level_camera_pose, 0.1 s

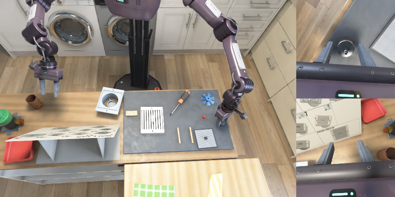R -435 774 450, -12 76 -64, -98 0 18, 53. L 459 957 397, 12 97 -19, -84 0 -55, 56. Base. Camera 1000, 4 87 49, 100 -4 0
R391693363488576436402500518053 L615739349512597481416500445056 B500500500

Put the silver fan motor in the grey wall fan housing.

L615739349512597481416499445016
